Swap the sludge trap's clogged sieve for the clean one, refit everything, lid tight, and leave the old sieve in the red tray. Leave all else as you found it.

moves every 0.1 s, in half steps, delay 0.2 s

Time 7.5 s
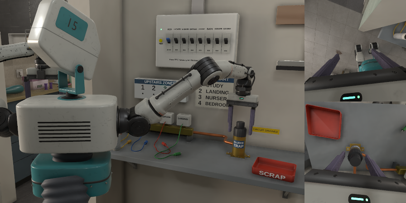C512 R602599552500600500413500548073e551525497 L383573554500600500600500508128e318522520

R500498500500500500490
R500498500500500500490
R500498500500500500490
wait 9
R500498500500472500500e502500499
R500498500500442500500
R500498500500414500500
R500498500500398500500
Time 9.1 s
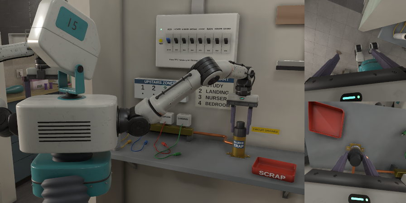C512 R602599552500600500405500530054e551526497 L383573554500600500600500508128e318522520

R500498500500392500500
R500498500500390500500e512520490
R500498500500390500500
R498498501500392500500
R498498501500392500500
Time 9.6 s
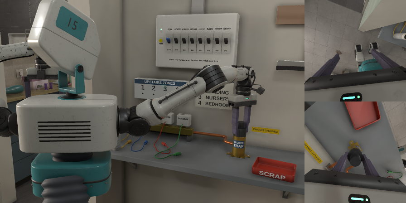C512 R602599552500600500418500443054e555531493 L383573554500600500600500508128e318522520

R498498501500390500500
R497498500500390500500e508518493
R499498498500390500500
R499498498500390500500
R497498500501392502500
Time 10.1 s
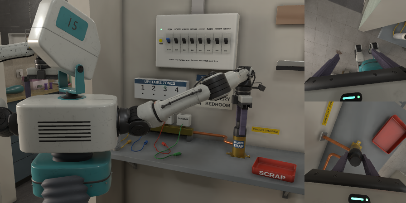C512 R602599552500600500507500400054e558538491 L383573554500600500600500508128e318522520

R497498500501392502500e506514498
R499498498501390502500
R499498498501390502500
R499498498501392502500
R499498498501392502500e504512499
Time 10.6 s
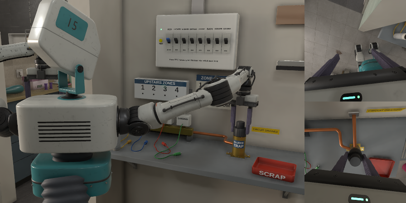C512 R602599552500600500590500456054e560543491 L383573554500600500600500508128e318522519

R499498498501390502500
R499496498500390500500
R499496498500392500500
R499494498498392501500
R499494498498390501500e501508502
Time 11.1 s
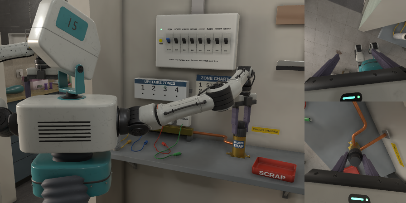C512 R602599552500600500578500563054e562548490 L383573554500600500600500508128e318522520

R500492500500390500500
R502492499500392500500e500492506
R502490499500392500500e497484505
R500490500500394500500e498494504
R500490500500416500500
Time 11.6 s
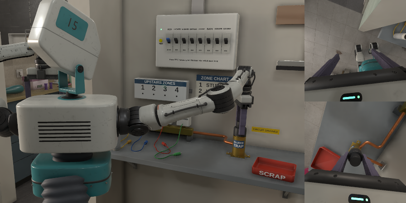C512 R602599552500600500496500600054e563549490 L383573554500600500600500508128e318522520

R500490500500442500500
R500490500500470500500
hold
hold
R500492500500502500513
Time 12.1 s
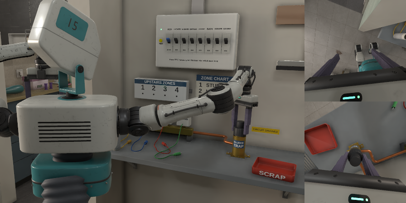C512 R602599552500600500442500582054e563549490 L383573554500600500600500508128e318522519

hold
R500494500
R500494500500508500500
R500498500500530500500
R500506500498556501500
R500504500498582501500
R498502501500600500500e496486498
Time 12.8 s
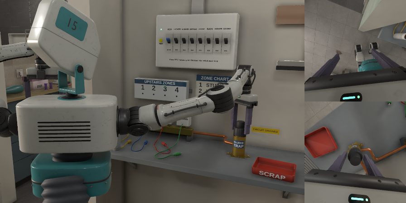C512 R602598552500600500456500590067e563549490 L383573554500600500600500508128e318522520

R498500501500608500500
R499500498500608500500
R500500500500608500500
R500500500498608501500e493486501
R500500500500610500500
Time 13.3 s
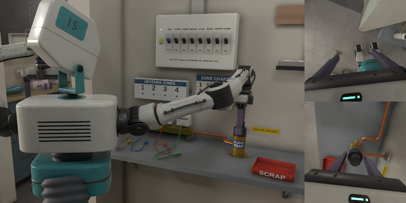C512 R602599552500600500557500582067e562546490 L383573554500600500600500508128e318522520

R500500500500610500500
R500500500500608500500e491480502
R500500500500608500500
R500498500500608500500
R500500500500608500500
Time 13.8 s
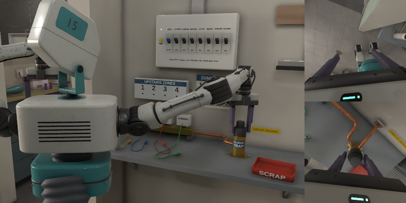C512 R602599552500600500600500493067e559541491 L383573554500600500600500508128e318522520

R502500499500610500500e490476504
R500500500501610502500
R500500500501608502500
R500500500500608500500e487476509
R500500500500608500500
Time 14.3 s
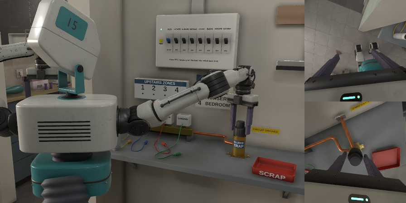C512 R602599552500600500553500415067e558536491 L383573554500600500600500508128e318522520

R498498501500608500500
R500500500500608500500e486474512
R500500500500610500500
R500500500500610500500
R500500500500608500500e482476516
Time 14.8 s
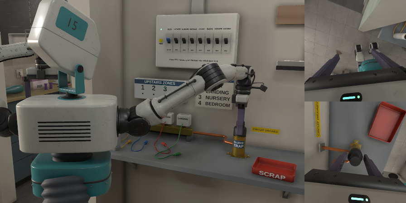C512 R602599552500600500455500411067e554530494 L383573554500600500600500508128e318522520

R500500500502608499500e488484508
R500500500500608500500
R502500499501608502500
R500500500500604500460
R500498500500584500460
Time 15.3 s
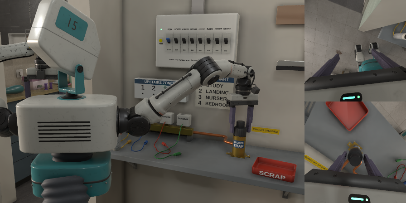C512 R602599552500600500400500493067e551525498 L383573554500600500600500508128e318522520

R500498500500558500460
R500500500500530500500
R500502500500504500500
R500500500500472500500
R500500500500444500500e506508489
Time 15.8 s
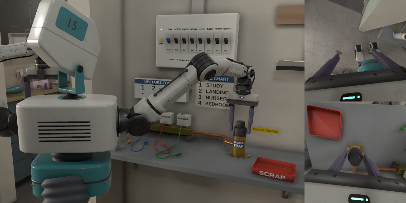C512 R602599552500600500412500548067e548522501 L383573554500600500600500508128e318522520

R500500500500418500460
R499500498500400500490
R499500498500392500490e514522480
R500500500500390500490
R500500500500392500500
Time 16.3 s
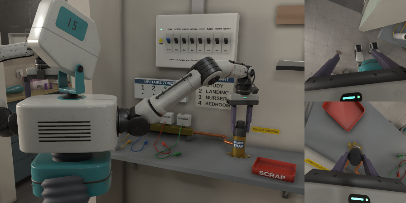C512 R602598552500600500404500471055e552526497 L383573554500600500600500508128e318522520

R500500500500392500500e514522485
R500500500500390500500
R500500500500390500500
R500500500500392500500e512522490
R500500500500392500500
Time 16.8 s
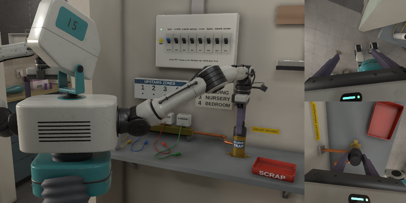C512 R602598552500600500466500406055e555532493 L383573554500600500600500508128e318522520

R500500500501390502500
R500500500501390502500e509520495
R500500500500392500500
R500500500500392500500
R500500500501390502500
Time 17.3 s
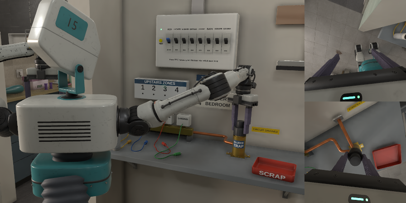C512 R602598552500600500564500423055e558538491 L383573554500600500600500508128e318522520

R500500500500390500500e506516498
R500500500500392500500
R500500500501392502500
R500500500500390500500
R500498500500390500500e504508502
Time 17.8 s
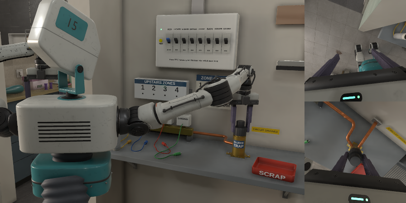C512 R602598552500600500599500515055e560543491 L383573554500600500600500508128e318522520

R500498500500390500500
R500496500500390500500
R500496500500392500500
R499494498500392500500
R499494498500390500500e504504505
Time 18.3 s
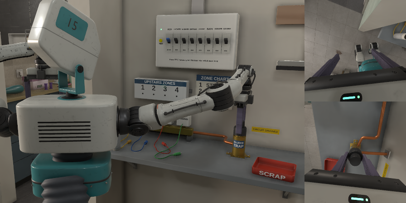C512 R602598552500600500536500593055e562547490 L383573554500600500600500508128e318522520

R499492498500394500500
R499492498500416500500
R499492498500442500500
R499492498500470500500
hold
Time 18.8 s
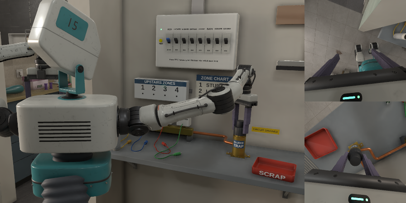C512 R602598552500600500446500584055e563550491 L383573554500600500600500508128e318522520

hold
R499494498500502500512
hold
R499496498
R499498498500506500500
R500500500500530500500
